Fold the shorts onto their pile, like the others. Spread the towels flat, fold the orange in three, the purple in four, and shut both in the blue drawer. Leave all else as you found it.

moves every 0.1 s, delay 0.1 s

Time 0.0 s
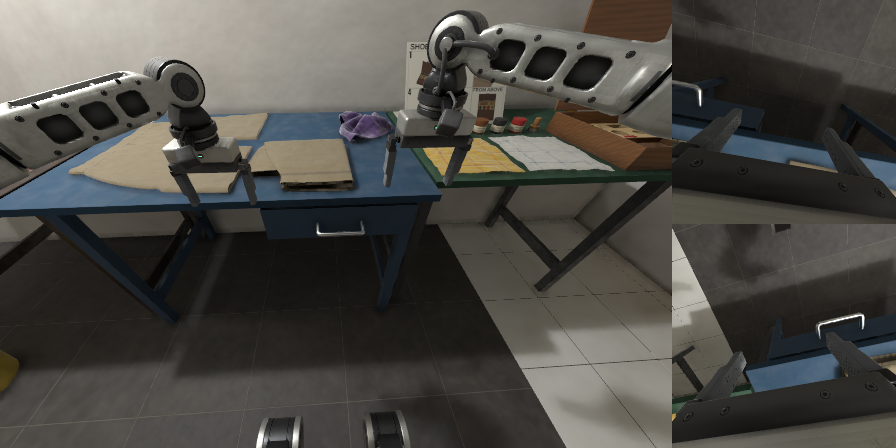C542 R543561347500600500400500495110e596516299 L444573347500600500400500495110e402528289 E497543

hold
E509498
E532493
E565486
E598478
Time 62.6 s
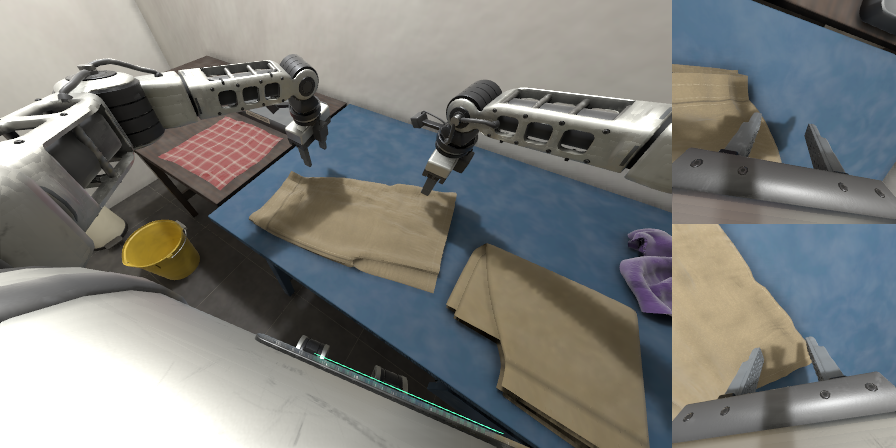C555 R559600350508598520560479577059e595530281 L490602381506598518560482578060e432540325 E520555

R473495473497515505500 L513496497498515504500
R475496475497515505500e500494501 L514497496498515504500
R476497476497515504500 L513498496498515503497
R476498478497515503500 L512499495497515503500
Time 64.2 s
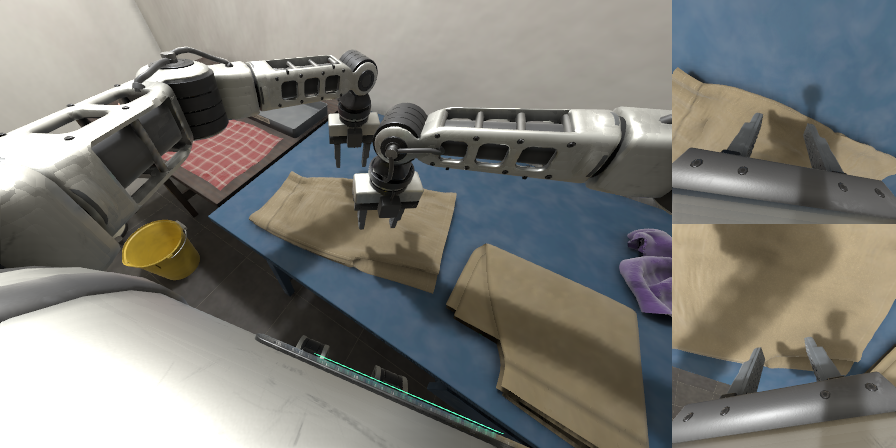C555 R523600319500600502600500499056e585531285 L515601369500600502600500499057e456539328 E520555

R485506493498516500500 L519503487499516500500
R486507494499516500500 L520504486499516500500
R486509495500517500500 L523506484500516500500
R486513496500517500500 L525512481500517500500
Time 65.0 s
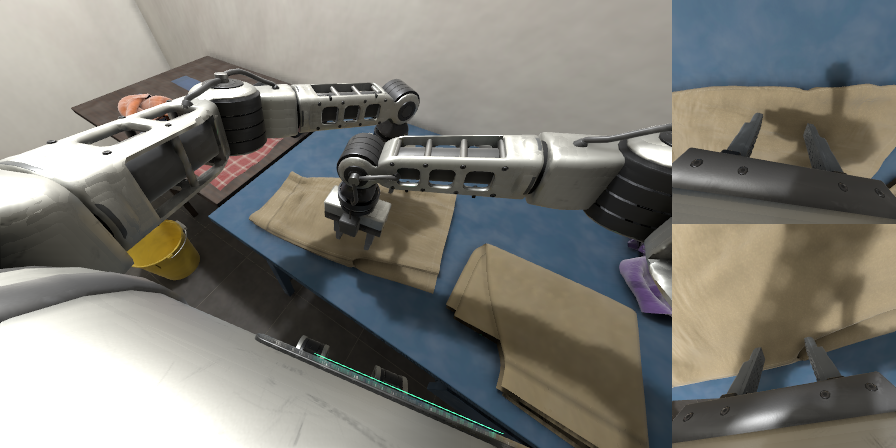C555 R512611315500600499590500457056e576539288 L532611356500600500590500457057e468545325 E520555

R499516500 L500516501
R500509500 L500509500
hold
L499501500500500500497
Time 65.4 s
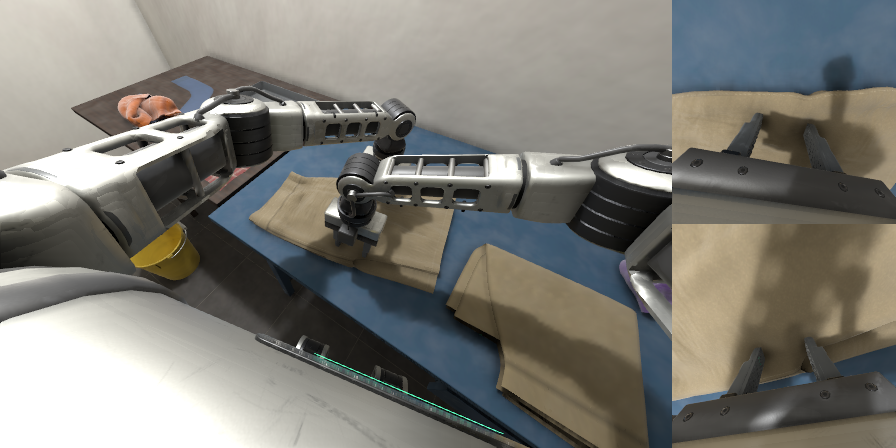C554 R512616315500600500590500457056e576542287 L532616356500600500590500457057e469547325 E520555

L499501500500500500496
hold
L500501500500500500503
hold
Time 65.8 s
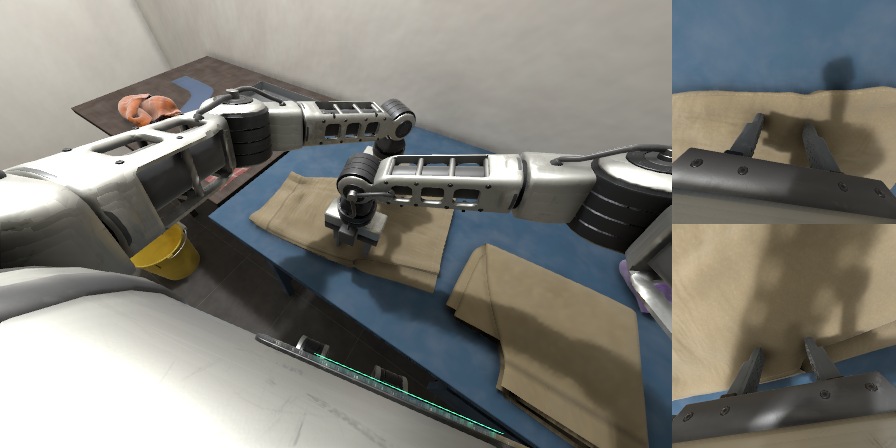C554 R512616315500600500590500457056e576542287 L532616356500600500590500457055e468547325 E520555

hold
hold
R500502500 L500502500
R500503500500500500493 L500503500500500500492
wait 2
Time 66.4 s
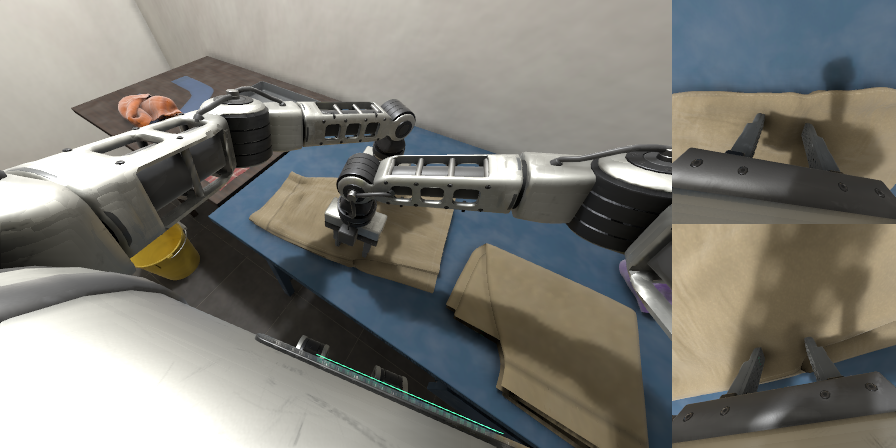C554 R512617315500600500590500457049e576542288 L532617356500600501590500457049e468548325 E520555

R501503500
R501503500500500500493 L500503500499500500493
hold
hold
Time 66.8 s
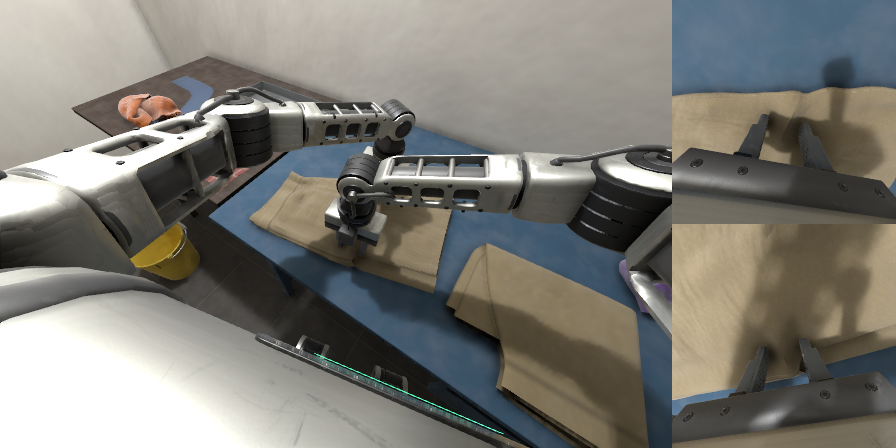C554 R512617316500600500590500457042e576542288 L532617357500600500590500457042e469548325 E520555

hold
R501503500499500500492 L500502501500500500493
hold
hold
L500503500
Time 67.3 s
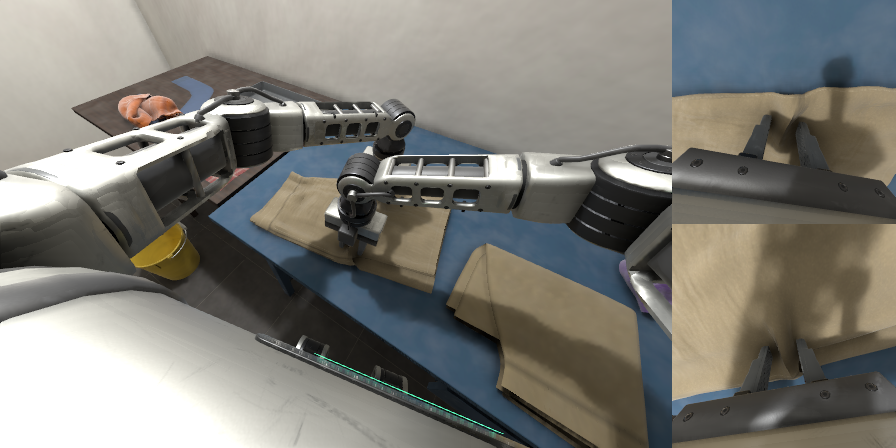C554 R512617316500600500590500457035e576542288 L532616357500600500590500457035e469548325 E520555

R501503500500500499493 L500503500500500500493
hold
hold
hold
R501503500500500500492 L500503500500500500492
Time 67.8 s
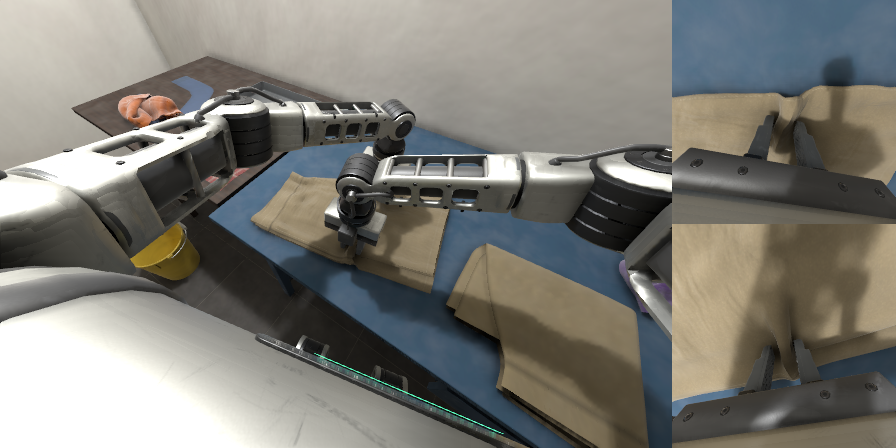C554 R512617316500600500590500457028e576542288 L532616357500600500590500457029e469548325 E520555

hold
hold
R501503500499500500500
R501503500499500500492 L499503501500500500492
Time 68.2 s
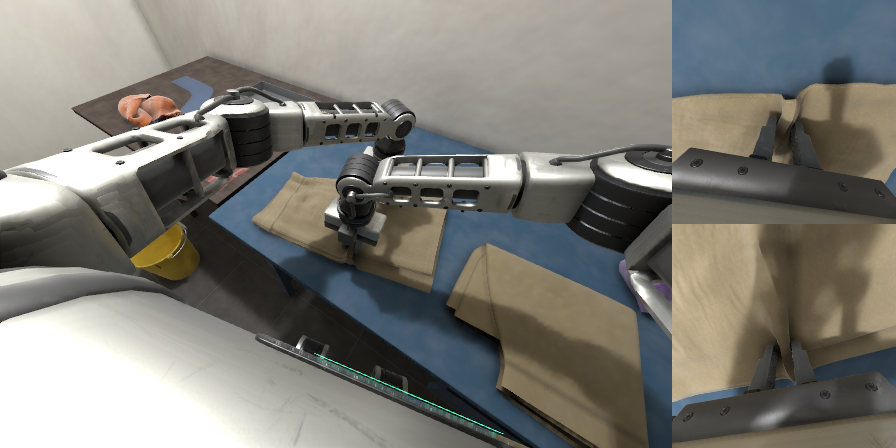C554 R512617316500600501590500457021e576542288 L532616357500600500590500457021e469548325 E520555

hold
hold
L500503500
R501504499499500500492 L500503500499500500493
R501504499499500500492 L500503500499500500493
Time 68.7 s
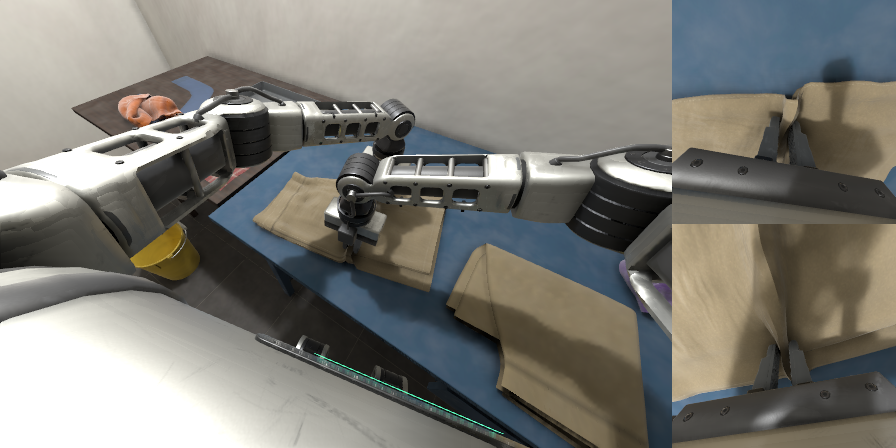C554 R512616316500600501590500457009e576542288 L532616357500600500590500457009e468547325 E520555

R501503499499500500495 L500504500500500500495
R501504499499500499495 L500504500500500500495
L500503500500501500495
hold
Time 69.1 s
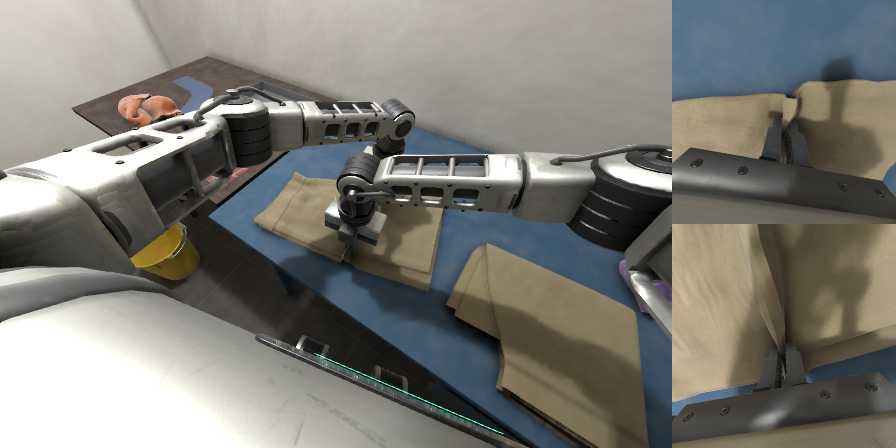C554 R512616316500600500590500457008e576542288 L532616357500600500591500458008e468548325 E520555

hold
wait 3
R501499499 L500499500
R501494499 L500495500e499493502
R500487499500500500500 L500487500
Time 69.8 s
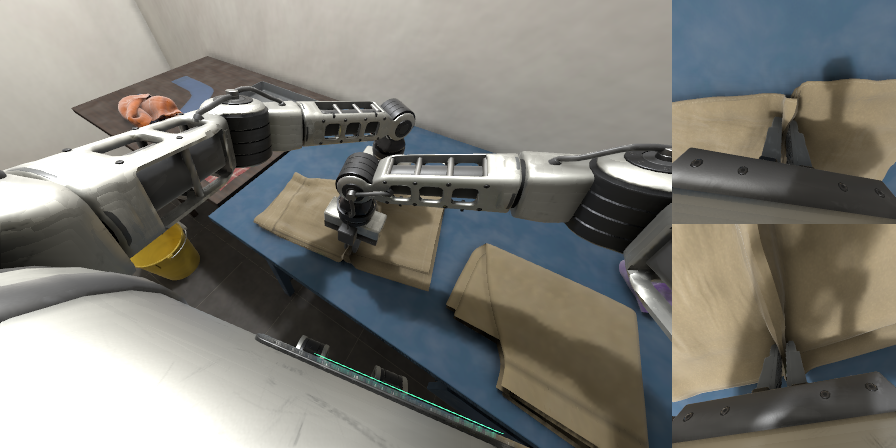C555 R512616315500600500590500457008e576541288 L532616356500600500590500457008e468546325 E520555

R500481499 L500480500
R501476500500500500500 L500475500
R500472501 L500472501
R500471500 L500471500
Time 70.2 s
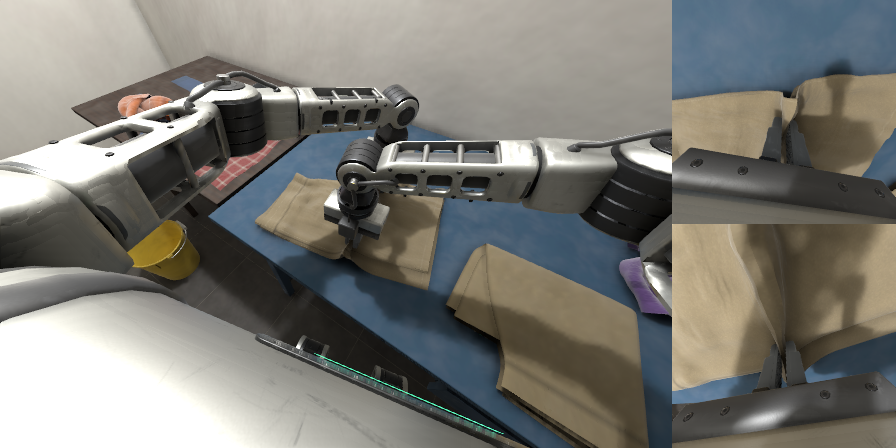C555 R512609315500600500590500457008e577537288 L532608356500600500590500457008e467543326 E520555

R500471500 L500471500
R500472500 L500471500
R500472500 L500472500
R500474500 L501475500
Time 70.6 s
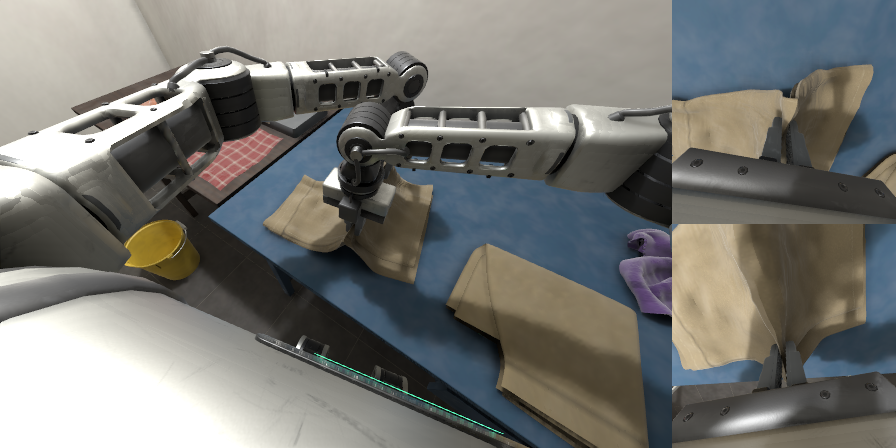C555 R512595315500600500590500457008e578529288 L532595356500600500590500457008e465536327 E520555

R500478500 L500478500
R500484500 L500483500
R500489500 L500488500
R500494500
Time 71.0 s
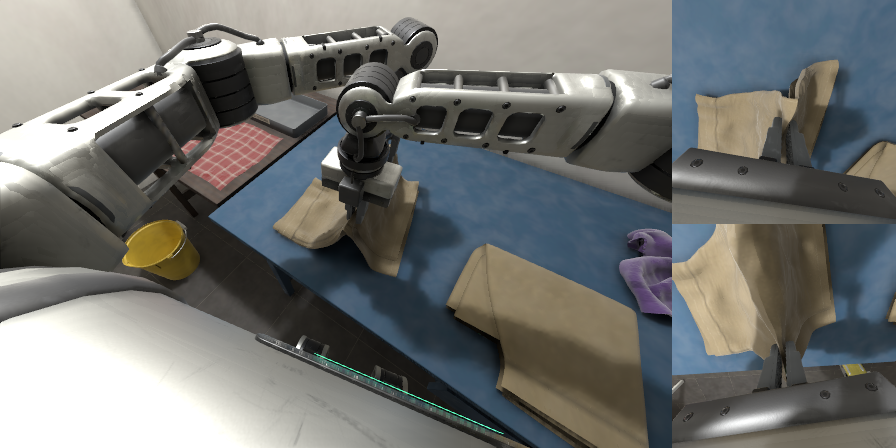C555 R512586315500600500590500457008e579525288 L532586356500600500590500457008e465532328 E520555

hold
L500500500
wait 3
R500495499 L500494500
R500488499 L500488500
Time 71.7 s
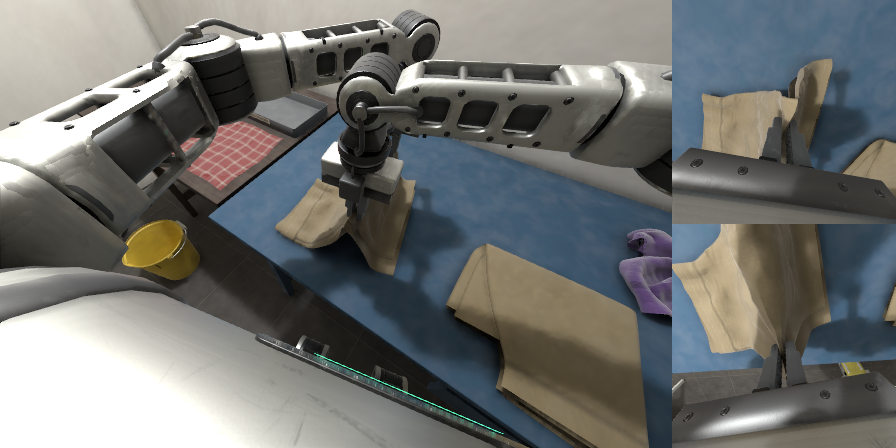C555 R512585315500600500590500457008e579525288 L532585356500600500590500457008e465532328 E520555

R500480499 L500480499e501487501
R499474499e499494500 L500475499e502484500
R500470499e500483498 L500470499500499500500e501483500
R501468499 L501468499
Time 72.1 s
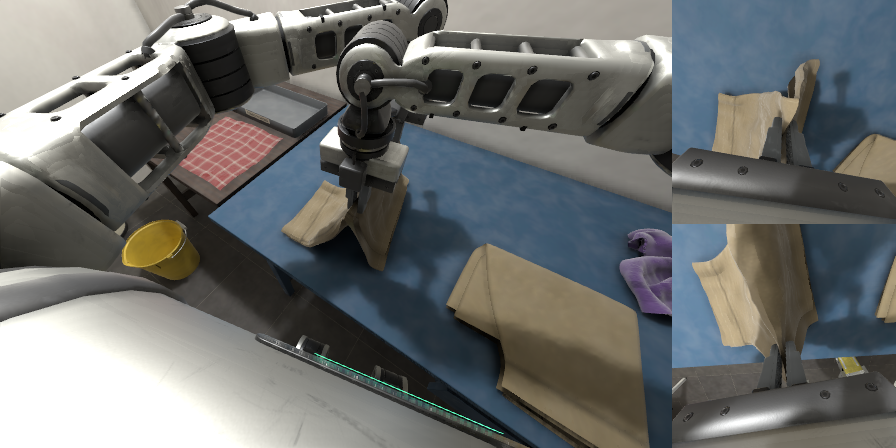C555 R512576315500600500590500457008e579520287 L532576356500600500590500457008e465526328 E520555

R501468498500499500500 L500468499
R501470498 L500470499500499501500
R502473498499499500500 L500472499
R503475498499498500500 L499475499500498500500
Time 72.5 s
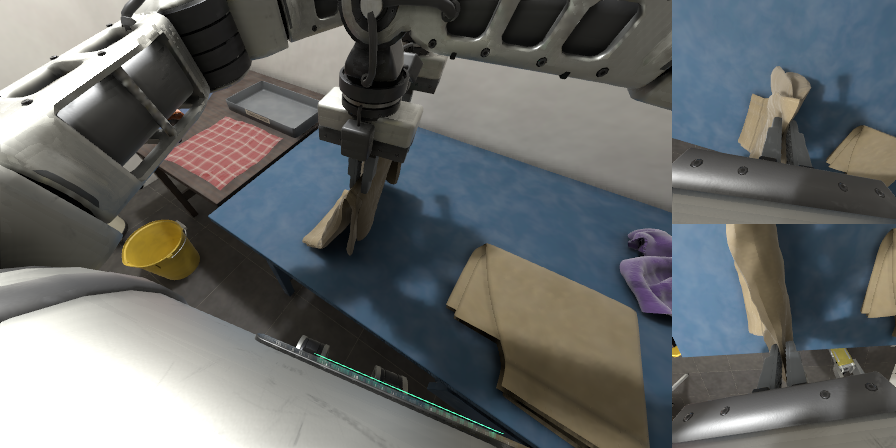C555 R513562314500600500591500458008e579512286 L532562356500600500591500459008e467519327 E520555

R505477497500496500500 L498477498500496500500
R509478495500494500500 L497477498500493500500
R513479493500490500500 L497478497500490500500
R517480490500486500500 L497480496500486500500
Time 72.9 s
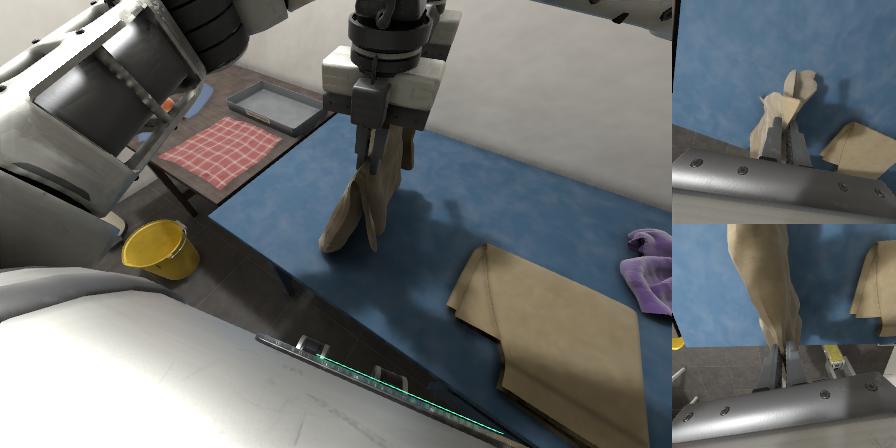C555 R516552313500600500594500465008e582508284 L531552355500600500594500466008e467515326 E520555

R519482489500484500500 L496483496500484500500e498489499
R520485489500483500500e518490489 L495485496500483500500e494486498
R520490490500484499500e518488487 L495490495500484500500e493486498
R519494491499485499500e517493488 L495494494500485500500e493491499
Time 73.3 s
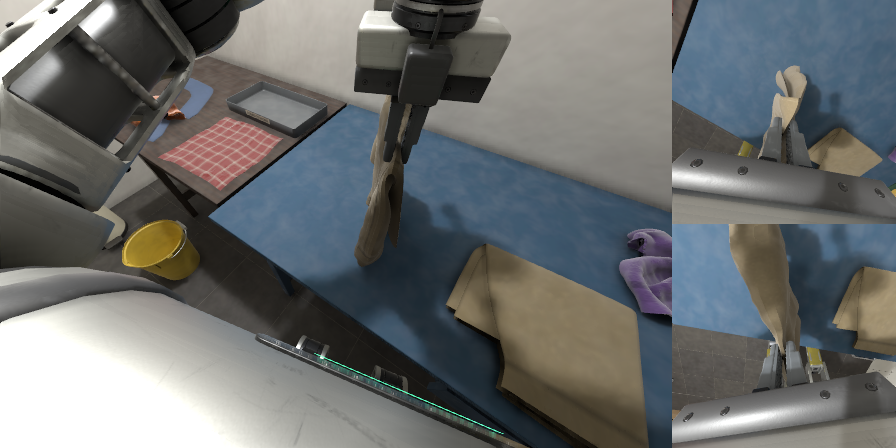C555 R524546308500600500599500488008e590505279 L529545353500600500599500488008e465510326 E520555

R518496492499486500500 L496497493499486500500e494496500
R518498492500486500500 L497497492499486500500
R519499493500486500500e517498488 L498498491500486500500
R519498493500486500500e516494486 L498498490500486500500
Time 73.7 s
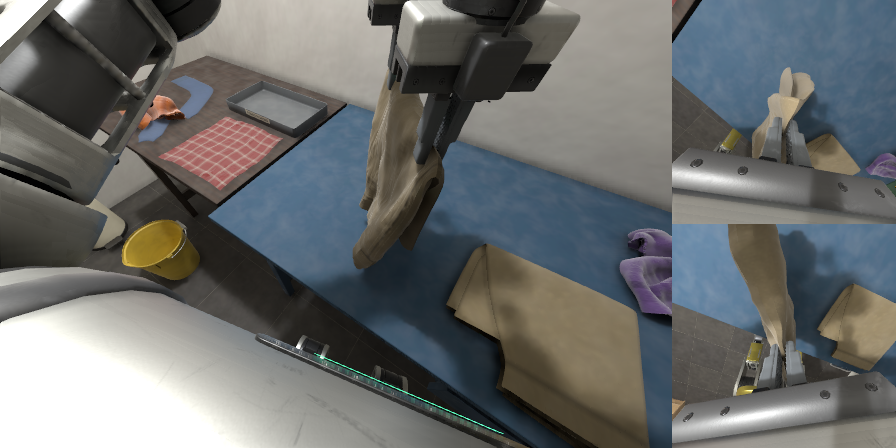C555 R532544305500600500600500509008e597504274 L528544350500600500600500509008e462508326 E520555

R519498493500487500500e516498487 L498498489500486500500
R519498494500487500500e515502489 L499498489500487500500
R519499494499486500500 L500499488500487500500
R519499494499486500500 L500499487500486500500
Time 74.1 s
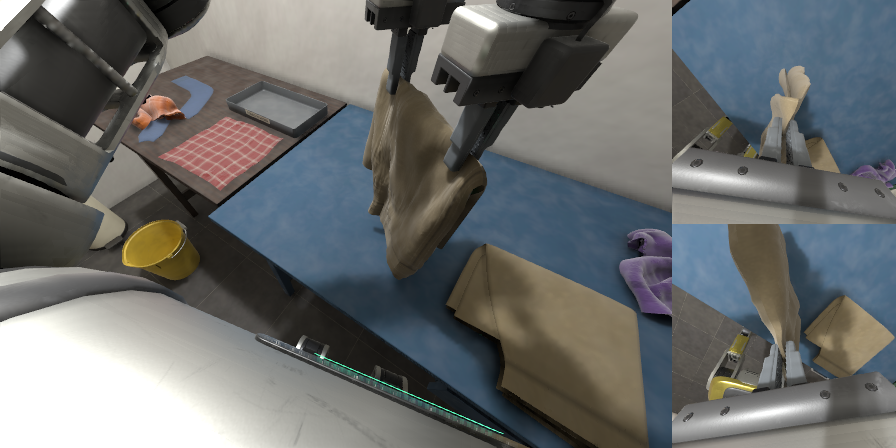C555 R539544302500600500596500526008e602504270 L527544346500600500596500527008e460508326 E520555

R520499495500486500500e514500486 L499499486500486500500
R520499496500486499500e514494483 L500499486500486500500
R519499495500487499500e512497485 L500499485499486500500
R518499496500487500500 L500499485499486500500
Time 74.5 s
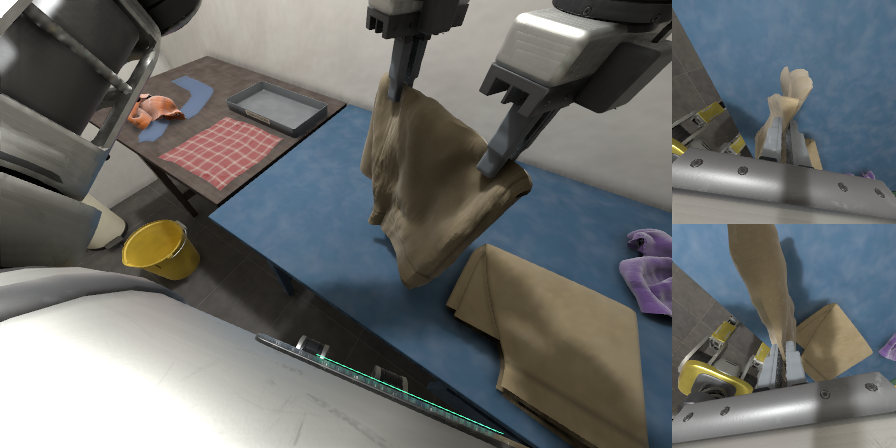C555 R549543300500600500588500548008e610504263 L527543339500600501588500548008e458507326 E520555

R518499496500486500500 L501499486500487500500
R518499496500486500500 L501499486500487500500
R518500496500486500500e511501486 L501500485500486500500
R517500497500486500500e509496485 L502500485500486500500
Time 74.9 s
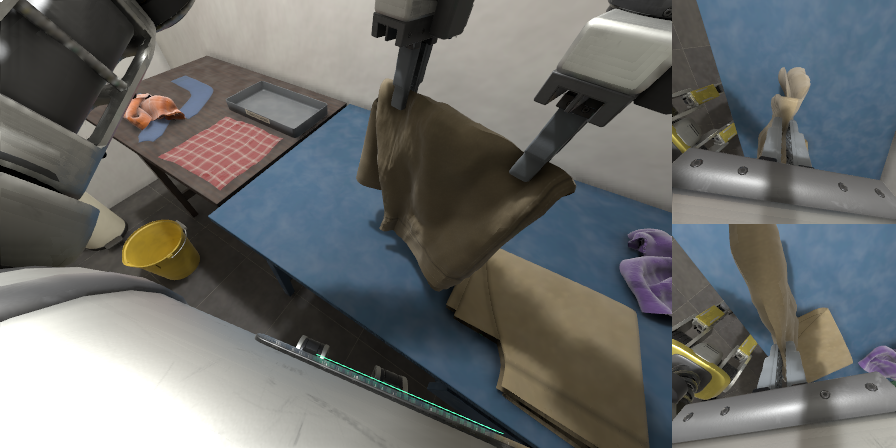C555 R557543298500600500576500564008e615506258 L527543333500600500577500564008e458506326 E520555

R517499497500487500500e508498486 L503500484500486501500
R517499497500487500500e508503488 L503500483499486500500
R517500498500486500500 L504499483499486500500
R516500498500486500500 L504499483500486500500
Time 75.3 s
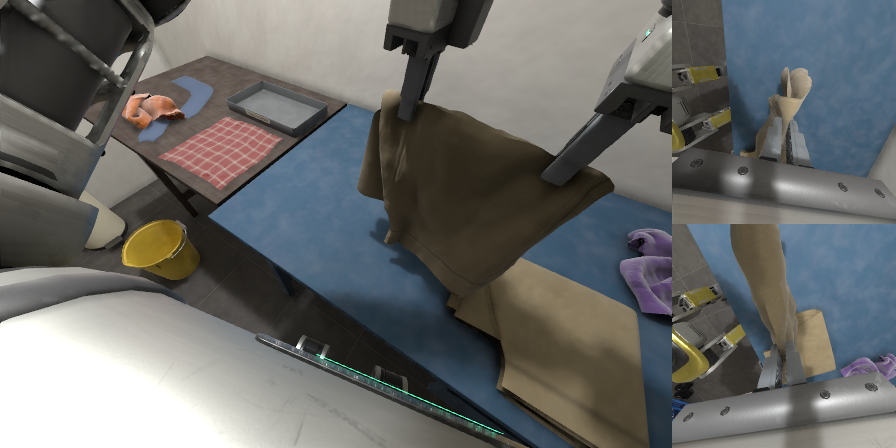C555 R563543297500600500564500577007e617506253 L528543327500600500564500577008e458505325 E520555

R516499498500486499500 L506499482500487500500
R516499498500486499500e506500489 L506500481500487500500e505492497
R516500499500487500500e506496486 L507500480500486500500
R516500499500487500500e505498488 L508500480500486500500
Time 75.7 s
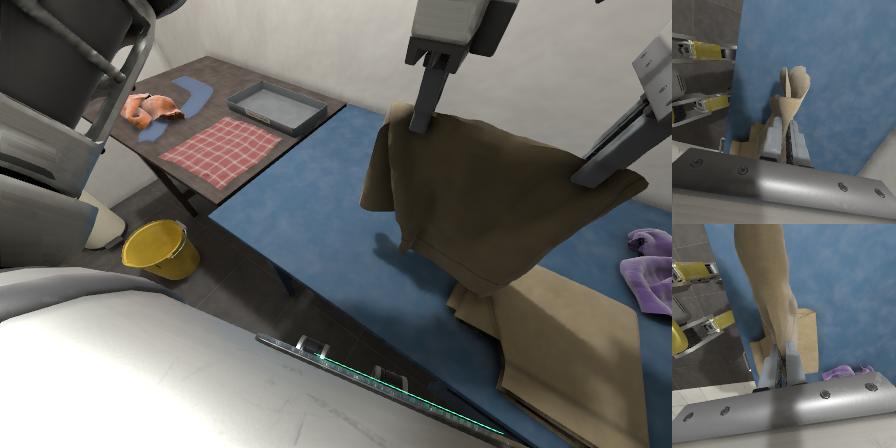C555 R570543296500600500547500588007e621508249 L531543319500600500548500588008e460503324 E520555

R516500499500486500500e505503490 L508499479500486500500
R516500500500486500500 L508499479499486500500
R516499500500486500500 L509499479499486500500
R515499500500487500500 L509500478500487500500
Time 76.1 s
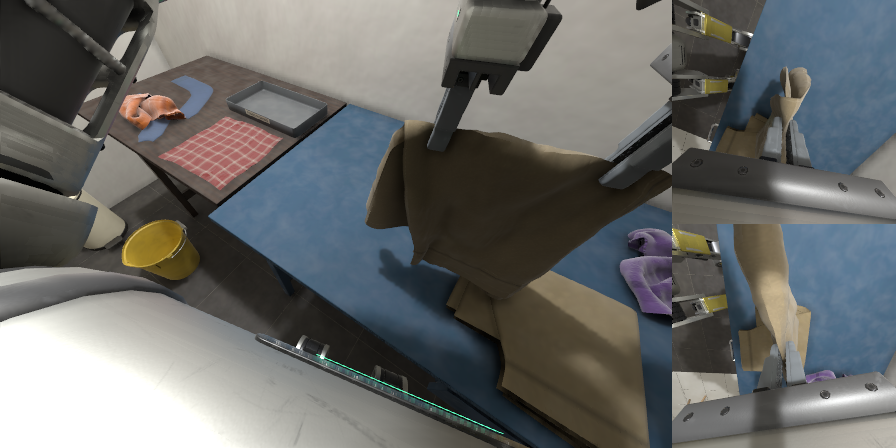C555 R578543296500600500526500597007e623509243 L535543309500600500526500597008e466500322 E520555

R513499500500488500500 L509500480500488500500
R511500501500489499500 L508500482500489500500
R509500501500492499500 L506499487500492500500
R506500500500495500500e501496495 L504499491500494500500
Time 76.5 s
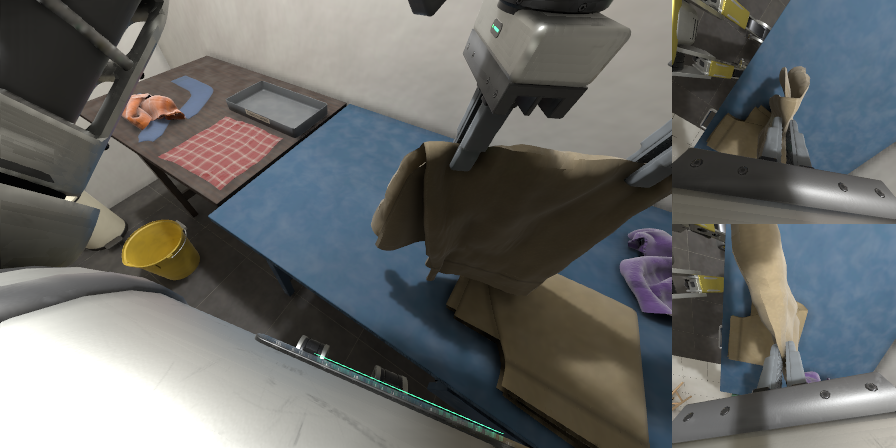C555 R583543296500600500509500600007e624511241 L538543301500600500510500600008e470498320 E520555

R503499500500497500500 L502500495
L500500498
hold
hold
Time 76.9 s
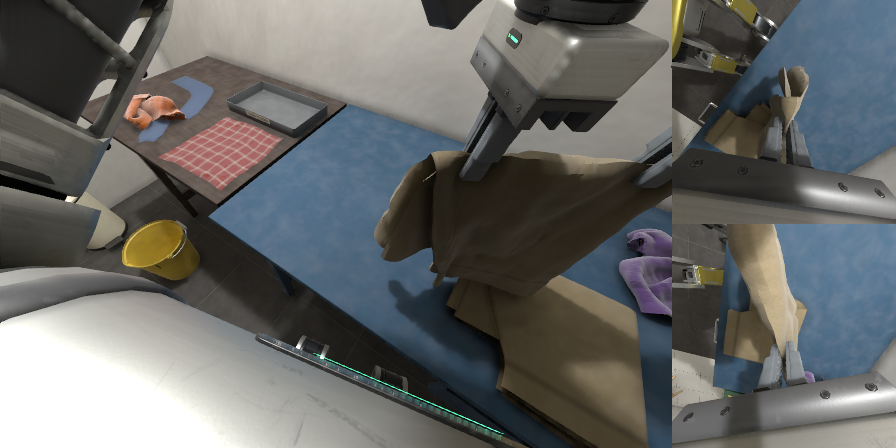C555 R585543296500600500506500600007e625510240 L539543299500600500506500600008e471498320 E520555

hold
hold
hold
hold
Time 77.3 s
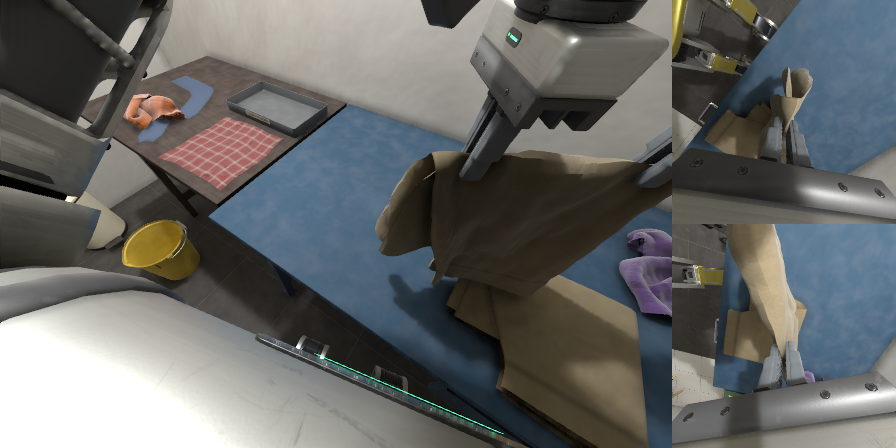C555 R585543296500600500506500600007e625510240 L539543299500600500506500600008e471498320 E520555

hold
hold
R500500500 B500500498
B500500490
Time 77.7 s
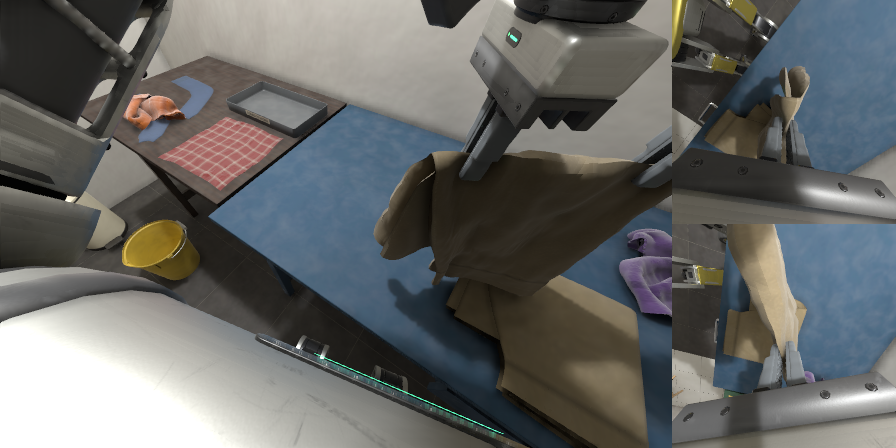C555 R585543296500600500506500600007e625510240 L539543299500600500506500600008e471498320 E520555

B500500477
B500500462
R501500499 L501500499 B500500449
B500500439
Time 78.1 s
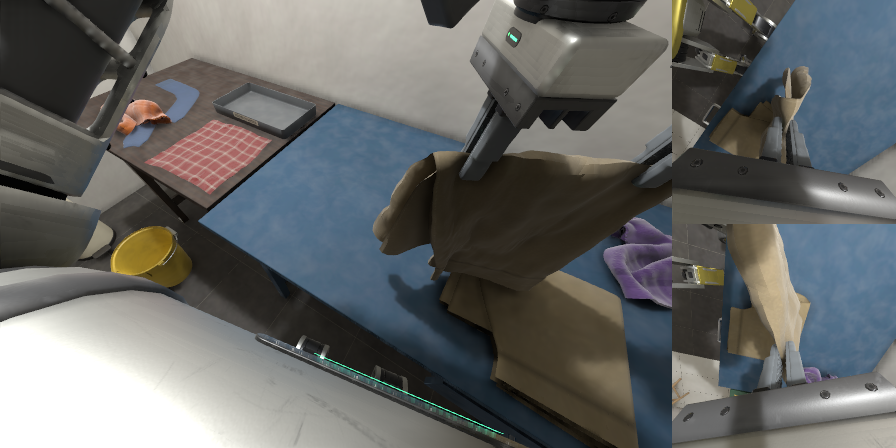C555 R585543296500600500506500600007e625510238 L539543299500600500506500600008e473498320 E520555

R501499499 B500500432
B500500428
B500500427
B500500429
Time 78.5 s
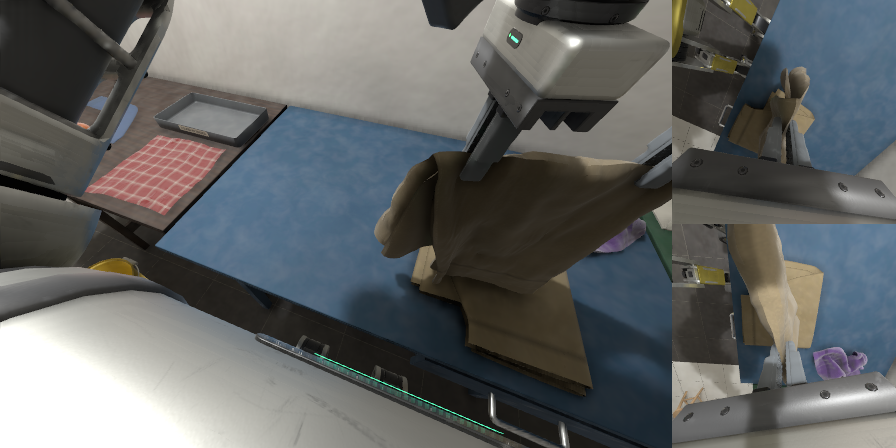C555 R585543296500600500506500600007e625510237 L539543299500600500506500600008e474498321 E520555

R500500499500501500500 L500499500 B500500435
B500500444
B500500454
R499499501 B500500467
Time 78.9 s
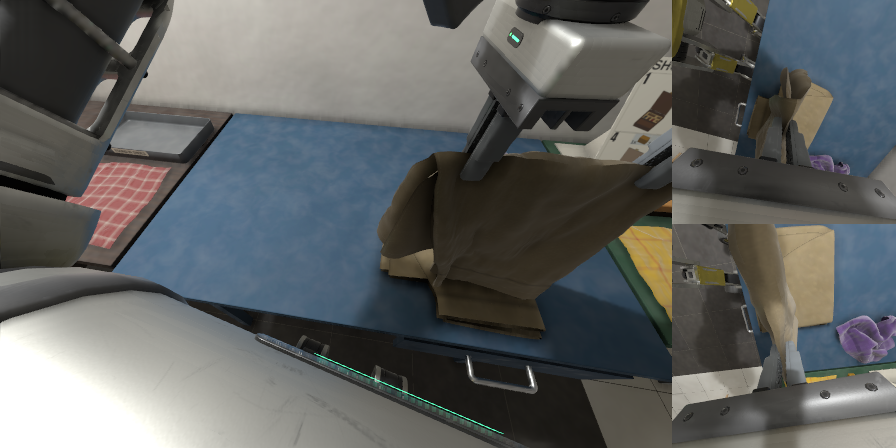C555 R585543296500600500506500600007e625510238 L539543299500600500506500600008e473497320 E520555

B500500481
hold
R499500501 L498500501
hold
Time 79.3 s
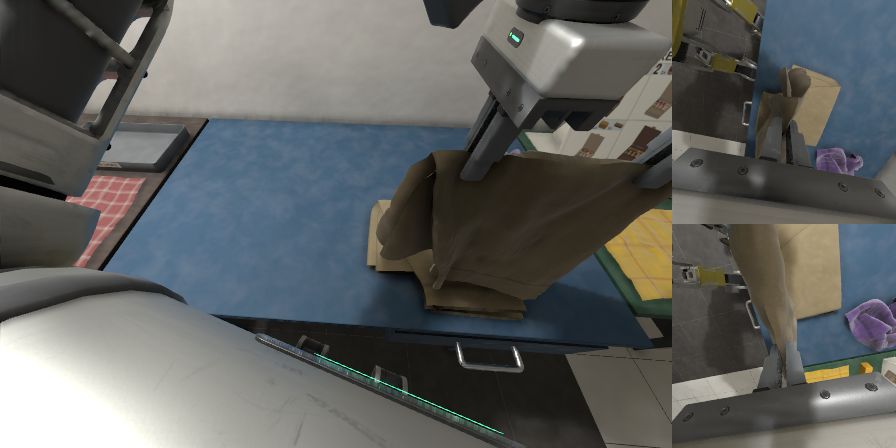C555 R585543296500600500506500600007e625510240 L539543299500600500506500600008e471498320 E520555

hold
hold
hold
hold
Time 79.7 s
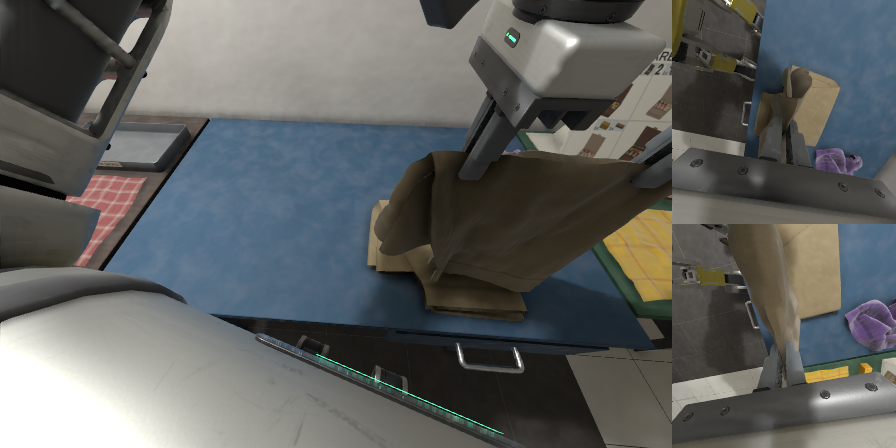C555 R584543296500600500506500600007e625510240 L539543299500600500506500600008e471498320 E520555

hold
hold
hold
E493500
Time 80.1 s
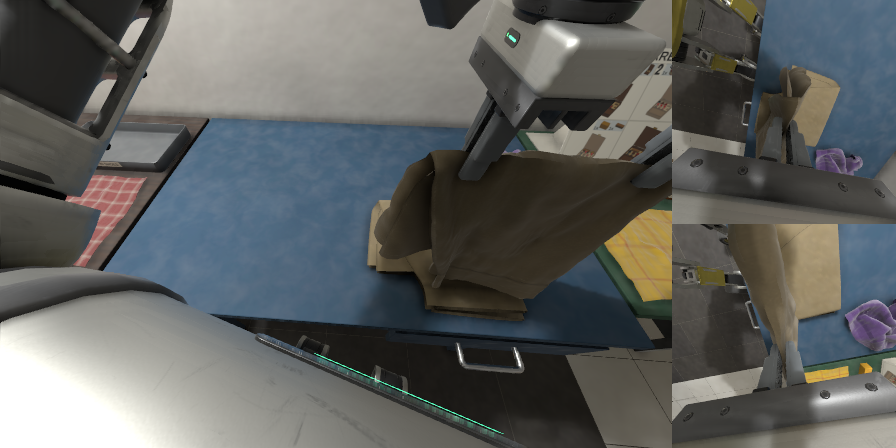C555 R584543296500600500506500600007e625510240 L539543299500600500506500600008e471498320 E520555

E471498
E439496
E407493
E387492
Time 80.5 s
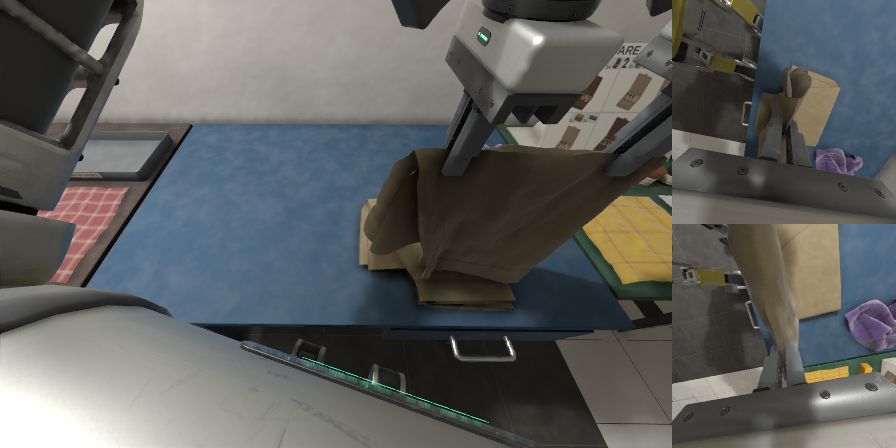C554 R574544308500600500491500600007e622510258 L529543304500600500491500600008e458498314 E511554

E384491
E400492
E432495
hold
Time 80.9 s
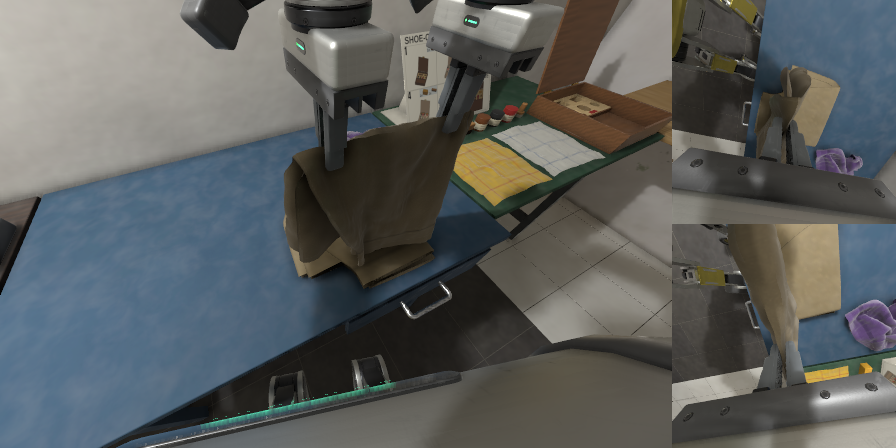C552 R533544331500600500447500585007e598510309 L494544307500600500447500585008e427498285 E485552

hold
hold
hold
hold
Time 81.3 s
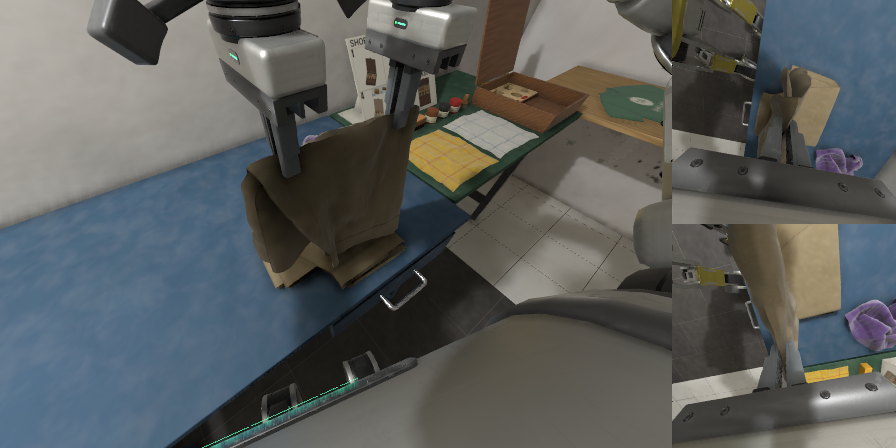C552 R525544333500600500441500580007e592511316 L488544306500600500440500580008e423498278 E480552

hold
hold
hold
hold
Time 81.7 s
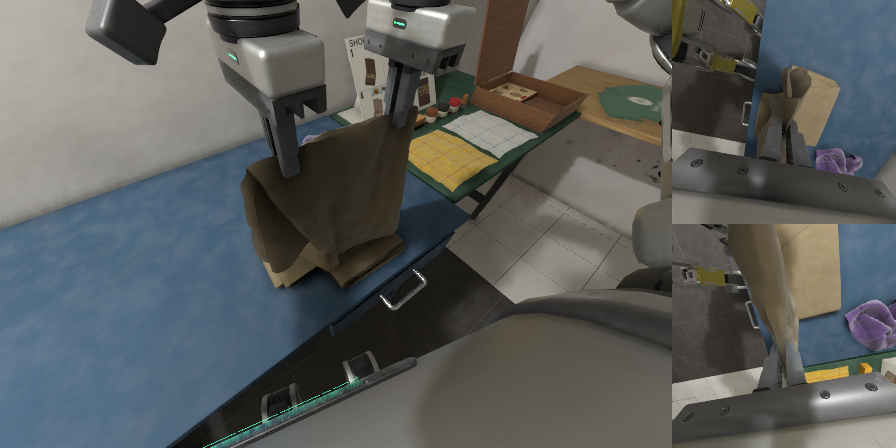C552 R525544333500600500440500580007e591511316 L488544306500600500440500580008e423498278 E480552

hold
hold
hold
hold
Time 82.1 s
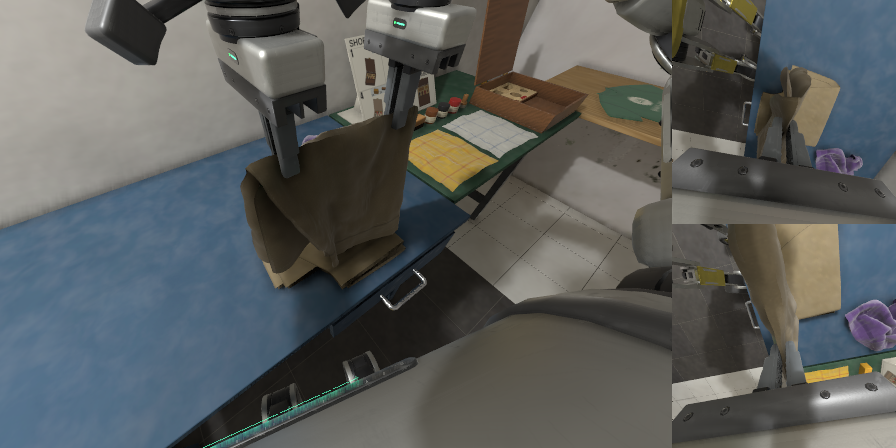C552 R525544333500600500440500580007e591511316 L488544306500600500440500580008e423498278 E480552

hold
R503500496 L503500496
R506500492 L506500492
R510500487 L510500486
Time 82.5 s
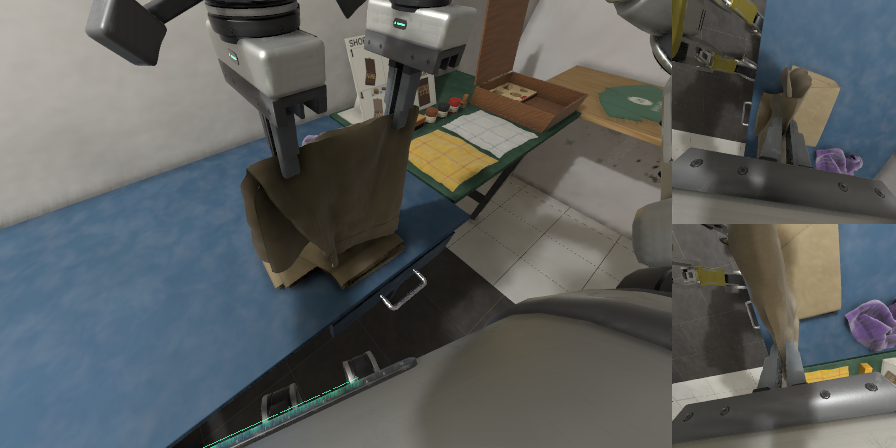C552 R525544333500600500440500580007e592511316 L489544306500600500440500580008e423498278 E480552

R513500483 L513500483
R514500481 L515500481
R514501482 L515501481
R512502485 L512502484
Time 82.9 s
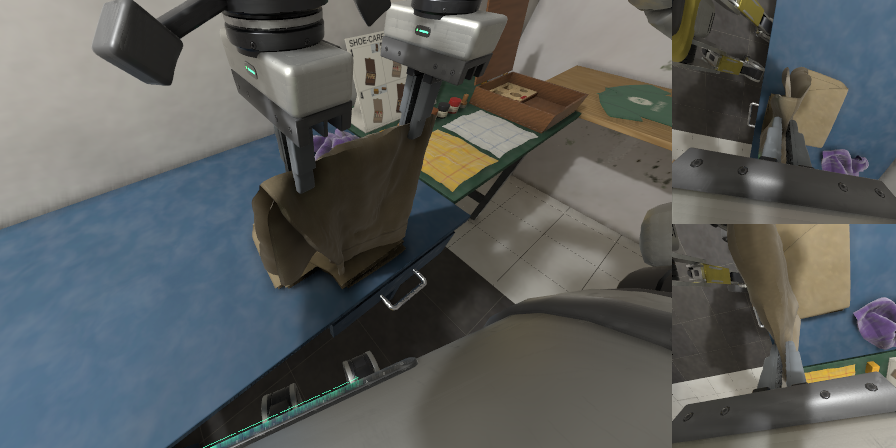C552 R530545326500600500440500580007e597512313 L494544299500600500440500580008e425497278 E480552

R510502488 L509502488
R506504492 L506505492
R504508495500500500500 L504509495
R502516498 L502516498
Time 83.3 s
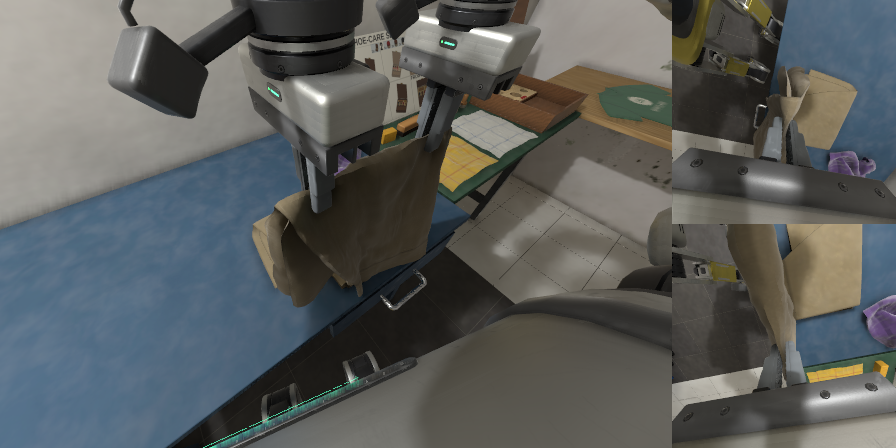C552 R535546320500600500440500580007e602514309 L498546293500600500440500580008e428497280 E480552

R502522499 L502521499e500506503
R501523501 L501523501
R499521502 L499521502
R495519506499500499500 L495519506499501499500
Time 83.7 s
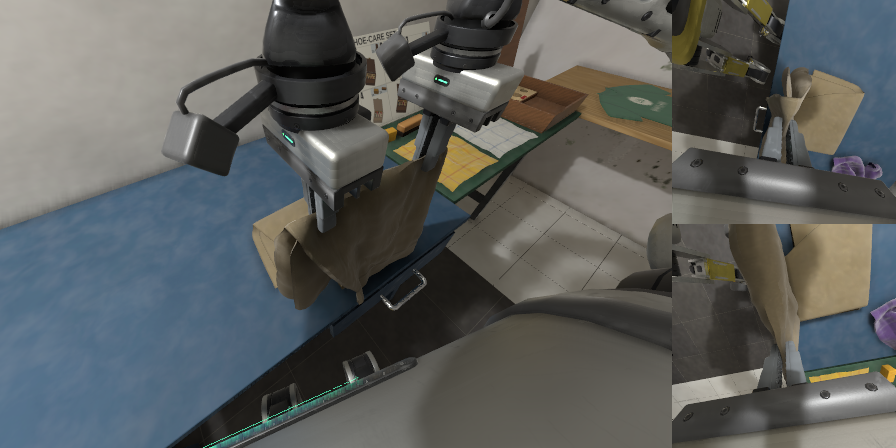C552 R535555320500600500440500580007e604518309 L499555293500600500440500580008e428501281 E480552

R493518510498500499500 L492518509498500498500
R491517512498500499500 L491517512498500498500
R492516512499500499500e489500508 L492516513
R491515512499500499500 L492514512499500499500
